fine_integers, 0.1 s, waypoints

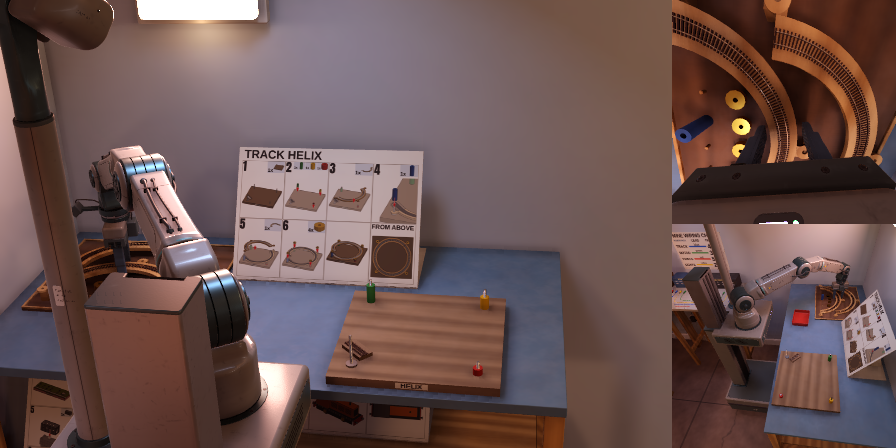R 632 419 32, 0 0 -100, 97 24 0, 49. Base. Camera -1141 -486 1039, 88 20 -44, 20 -98 -5
63230,41938,3235,19304,24774,-13,4889,0,0,0

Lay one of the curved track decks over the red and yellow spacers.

63200,42016,3271,19435,24760,-16,889,0,1,3
